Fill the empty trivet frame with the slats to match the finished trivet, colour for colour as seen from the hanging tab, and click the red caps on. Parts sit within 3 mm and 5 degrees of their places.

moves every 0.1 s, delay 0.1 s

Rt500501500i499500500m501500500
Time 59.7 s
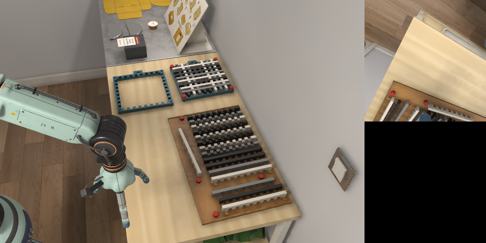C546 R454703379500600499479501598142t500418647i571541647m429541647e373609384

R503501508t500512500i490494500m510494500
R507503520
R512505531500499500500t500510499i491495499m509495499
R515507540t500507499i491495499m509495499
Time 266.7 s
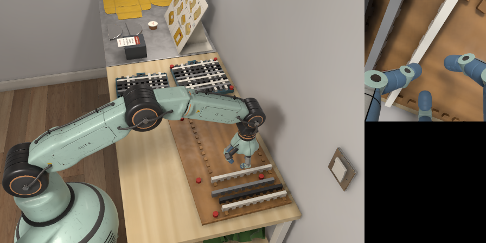C546 R551748439501600500476500597039t500486647i530516646m471517647e467660423

R504510496
R501504499
hold
hold
R498505500
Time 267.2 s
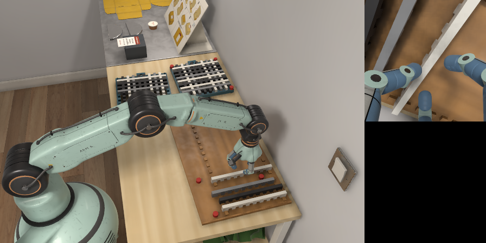C546 R552752437501600500476500597039t500486647i530516646m471517647e470664421

R497510500500501500500
R498511500
R500509500
R500508500
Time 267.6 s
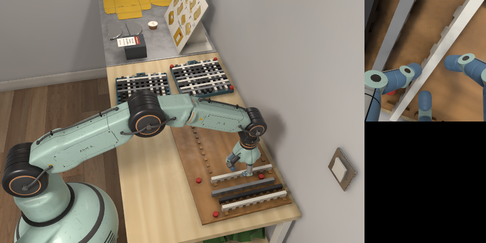C546 R552755437501600500477500597039t500486647i530516646m471517647e470665421

R500505500
R500503500
hold
hold
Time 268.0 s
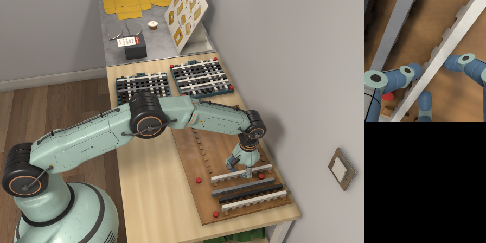C546 R552757437501600500477500597039t500486647i530516646m471517647e470666421

hold
Rt500506499i495498500m505497500
hold
Rt500504500m504498500
Rt500504500i497498501m504498500
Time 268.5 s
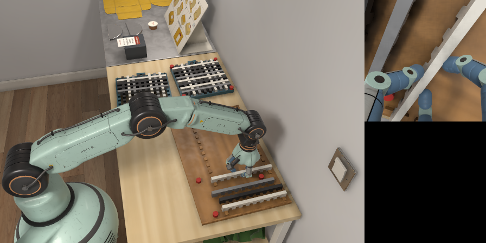C546 R552757437501600500477500597032t500490647i526516646m474515647e470666421

Rt500506499i496496500m505497499
Rt500507498i495495500m506495499
Rt500508496i494494498m505494498
Rt500508495i495493498m504493498
Rt500508493i495493496m503492497
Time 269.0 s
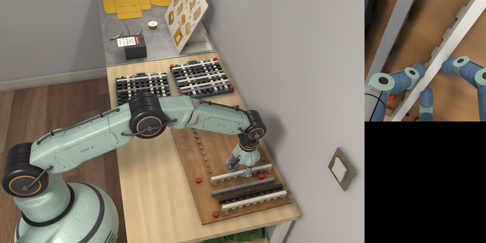C546 R552757437501600500477500597028t500492648i524515648m477515647e470666421

hold
hold
hold
R500489500
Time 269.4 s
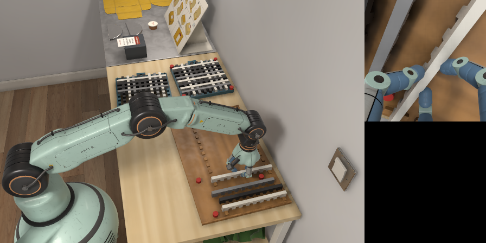C546 R552757437501600500477500597027t500491646i523514646m477514646e470666421

R498479502
R491474510
R482475520
R473481531
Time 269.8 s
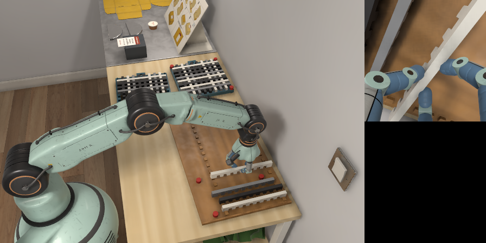C546 R550750439501600500477500597026t500490646i522514646m476514646e468661422

R467490537500501501500
R464495540
R463498542500501500500
R464499541
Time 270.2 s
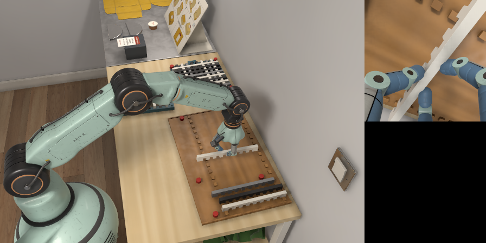C546 R537745454501600500477500597026t500490646i522514646m476514646e459650430

R464499540
R463499541500501501500
R463500541
R463500541
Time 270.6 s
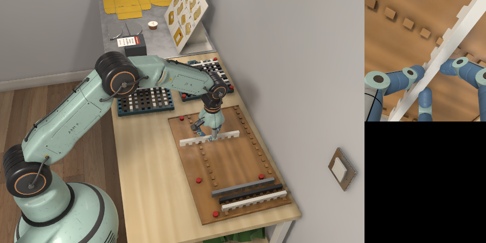C546 R521744472501600500479501598026t500490646i522514646m476514646e450643440

R463500541
R463500542500501501500
R465499541
R464500540500501500500
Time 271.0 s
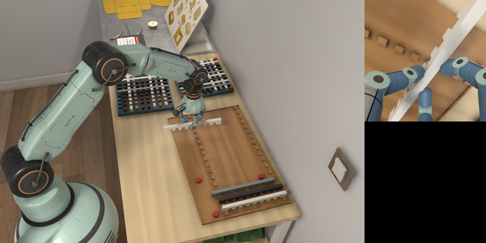C546 R506744491501600500480501598026t500490646i522514646m476514646e441641449

R463500541
R463500541
R464500541
R464500541501501501500
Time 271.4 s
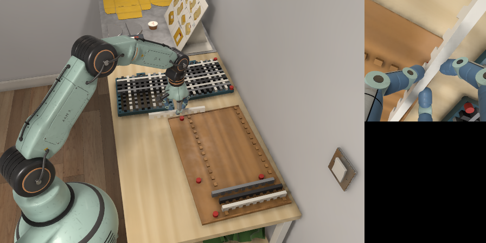C546 R488744511501600499481501598026t500490646i522514646m476514646e430642460

R463500541
R463500541500501500500
R464500541
R465501541
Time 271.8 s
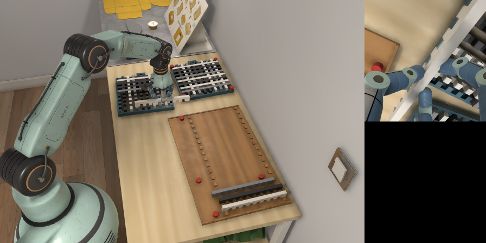C546 R473744529501600499482501598026t500490646i522514646m476514646e423646468

R464503541501501501500
R466504539
R470506534
R480512522
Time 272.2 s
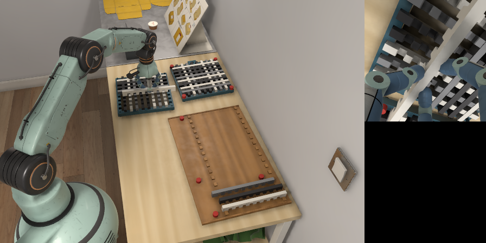C546 R459745545501600500483501599026t500491646i522514646m476514646e418653475

R490516512500500500500
R497511504
R499504501
hold
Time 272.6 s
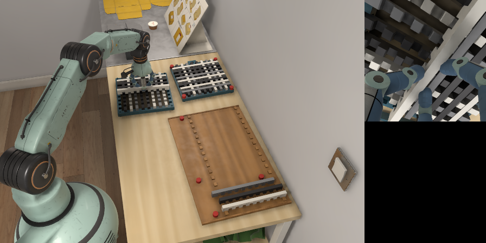C546 R454751552501600499483501599026t500491646i522514646m476514646e416660479

hold
R500500500501500499500
R500501501
R500504500501500499500
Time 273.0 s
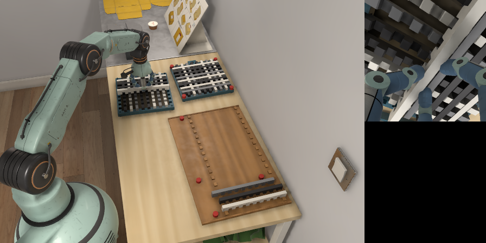C546 R454751552502600500483500599026t500491646i522514646m476514646e416659479

R500507500
R500507500
R500506500
R500505500
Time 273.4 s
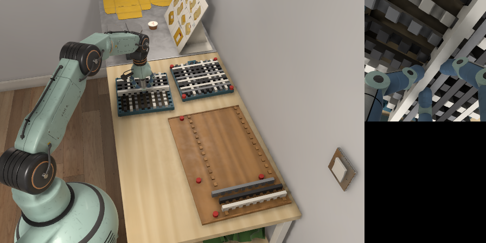C546 R454753552502600501483500599026t500491646i522514646m476514646e415659479

R500505500
R500504500
R500503500t500503502i504500502m498501501
Rt500504502i507501503m497502501
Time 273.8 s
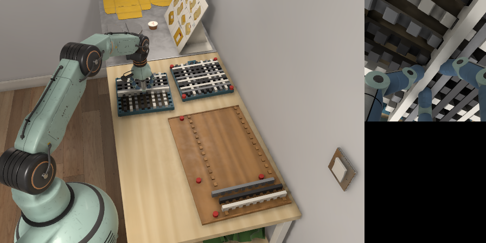C546 R454754552502600501483499599026t500490646i522514645m476513646e416660479

Rt500506502i508500504m497503502
Rt500509498i509500504m498502501
R499503500t500510495i509499504m501500500
R499504499t500511491i510499503m502498499
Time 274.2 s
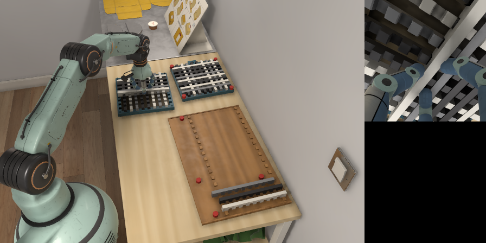C546 R454754552502600501483499599030t500491650i524515647m473516648e416660479

R500503500499499499500t500506493i510497502
R500501502t500502493i504494499m503495498
R500502502t500503492i501491496m504492497
R500502500t500504494i500492496m504491497
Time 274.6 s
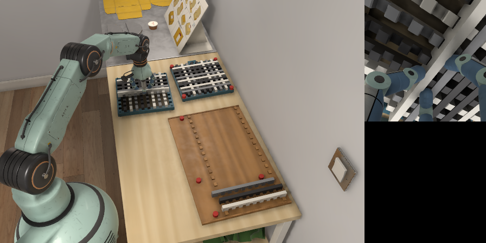C546 R454755552502600501483500599032t500491645i529515649m475515647e416660479

R499501499t500507497i497493495m504492497
Rt500511500i492495496
hold
Ri496501502m500502501
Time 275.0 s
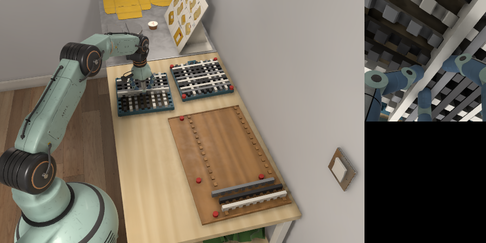C546 R454755552503600501483500598029t500490646i527514645m476513646e415660479

Ri495500503m499503502
R500500500i493498503m499503503
R498500499i494495502m500499502
R499501500500501500500i494492499m501496500
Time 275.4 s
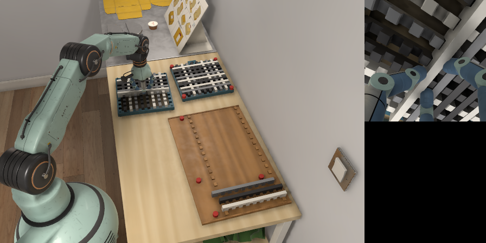C546 R453755551503600501483500598029t500494646i523517649m474517649e415659479

R500502502i496489496m503493498
hold
R500502500500500500500
Ri503497497m502497497
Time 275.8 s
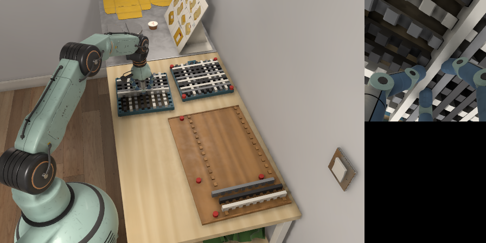C546 R453755552502600501483500599028t500492647i523516648m474515648e415660479

Ri506497497m502497496
Ri507496497m502496496
Ri505493497m503493496
Rt500505497i504493497m501494497
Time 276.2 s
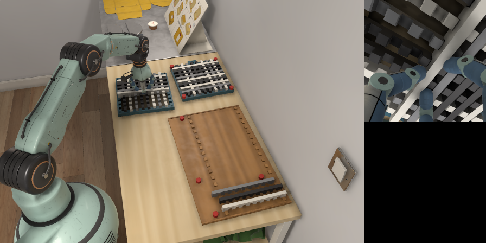C546 R453755552503600501483500599030t500493647i528517645m475516645e415660479

Rt500490500i506496498m496499498
Rt500488498i505497499m492502500
Rt500489497i503500502m489507502
Rt500496500i500504504m496505503
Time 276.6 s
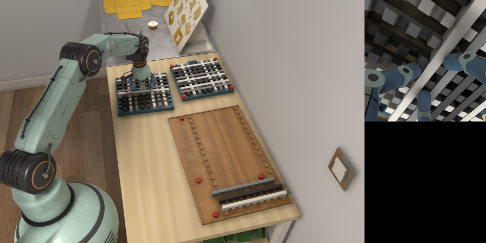C546 R453755552503600501483500599042t500482645i531514643m469516644e415660479

Rt500504502i494506504m502502502
Rt500506502i492509503m506501502
Rt500506500i493510502m505499500
Rt500503500i496509501m505499500
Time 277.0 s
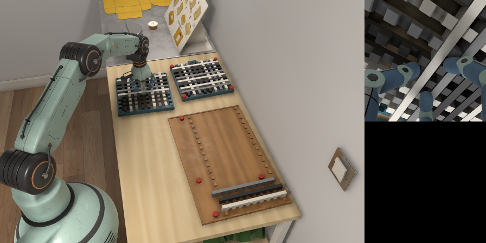C546 R453755551502600501483500599038t500485647i526518647m472518646e415660479

Ri501508499m502499499
Ri505507497m499500499
Ri508505497
Ri510502496m498500500
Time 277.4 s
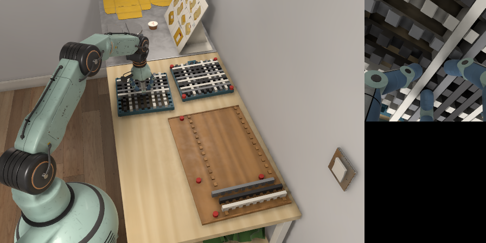C546 R453755551502600501483500599036t500487647i526520644m473518645e415660479

Ri512500498
R500494500i511497501
R501483498i504494504
R509479489i496496504m499500501
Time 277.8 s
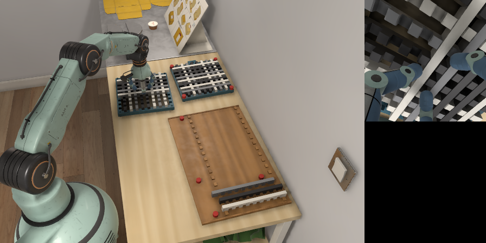C546 R453753551502600501483500599043t500487647i538519643m472518645e415659479

R519482477i492499502
R527487467t500499500i493501501m499499501
R531491460500499500500i496501500
R533495458
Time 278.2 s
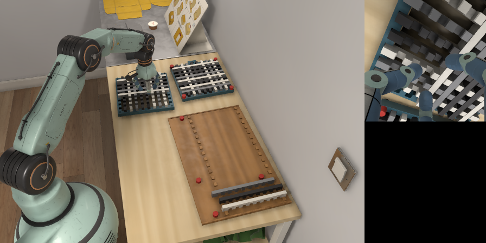C546 R462746540503600501483499599039t500487647i531517647m471517646e417650473

R532497459i499500500
R533499459
R533500459499499500500
R533500459
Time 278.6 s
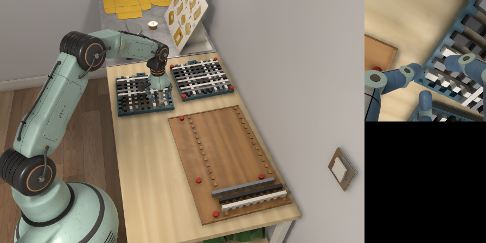C546 R476745522502600501482499598039t500486647i530517646m471517646e423642464

R532500459
R532500459
R533500459499499500500
R533500459
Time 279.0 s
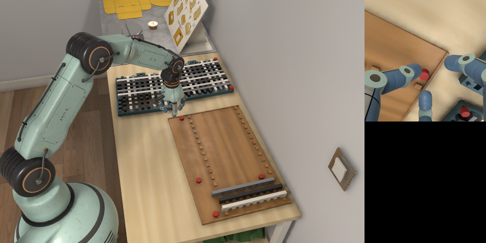C546 R491745501502600501481500598039t500486647i530517646m471517646e432638454

R533500458
R532500459500499500500
R533500459
R533500458
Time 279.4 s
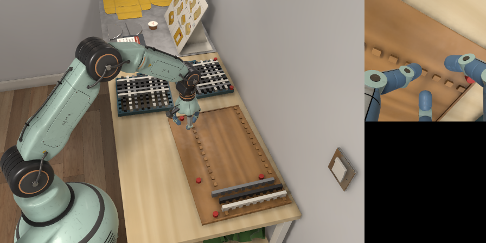C546 R504745485501600501480500598039t500486647i530517646m471517646e438637447

R532500459
R532500459499499500500
R533500459
R533500460
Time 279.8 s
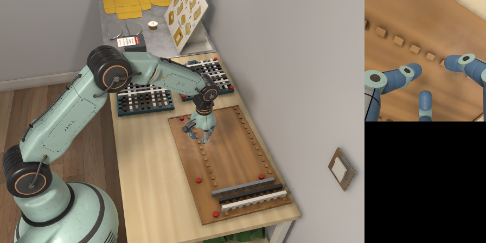C546 R519745464501600500479500598039t500486647i530517646m471517646e449639436

R533501459
R532500460
R533500459500499500500
R533500459
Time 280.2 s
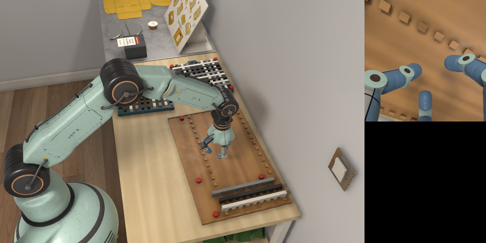C546 R532745448501600500479500598039t500486647i530517646m471517646e455643429

R533501459
R533502459
R533503459499499499500
R531504461
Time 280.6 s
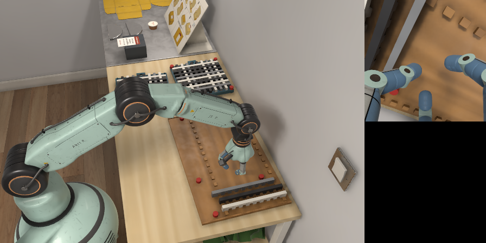C546 R546746430501600500478500597039t500486647i530517646m471517646e464651419

R528506465
R522510473500500500500
R513515483
R506513493
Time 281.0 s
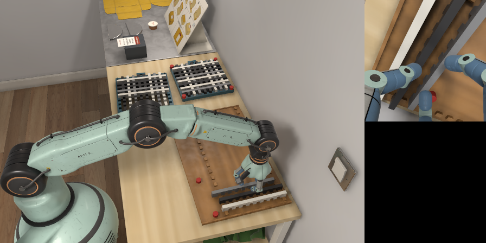C546 R556750415500600500477500597039t500486647i530517646m471517646e472665410

hold
hold
R500501500
R500505500500499500500
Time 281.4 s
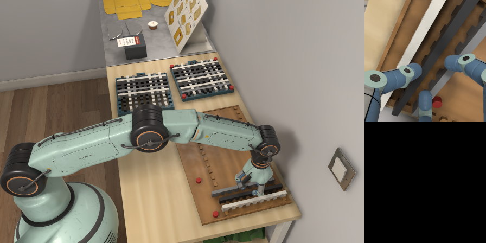C546 R557751415501600500477501597039t500486647i530517646m471517646e473667409

R499509501
R499510501
R500510501
R500508500
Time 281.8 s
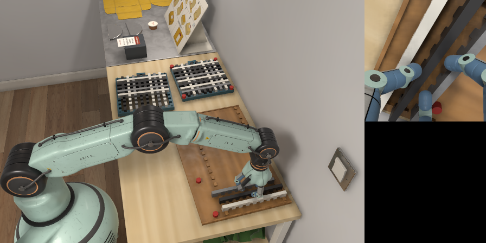C546 R557755415500600500476500597039t500486647i530517646m471517646e473668409

R500505500
R500502500
hold
hold
Rt500506500i495497500m504497500
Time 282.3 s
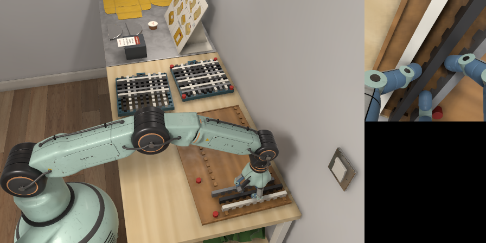C546 R557757415501600500476500597038t500486647i530517646m471517646e473669409

hold
hold
Rt500504499i496498500m503498500
Rt500505498i495497500m505497500
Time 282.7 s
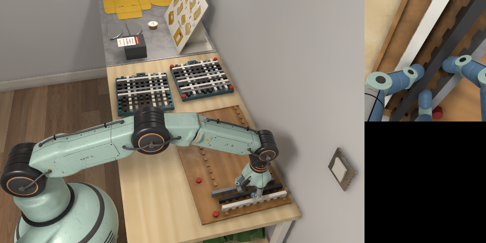C546 R557757415501600500476500597031t500490648i526516647m474515647e473669409

Rt500507497i494495499m506496500
Rt500508496i495494499m506495499
Rt500509495i496493498m505494498
Ri497493497m503494497
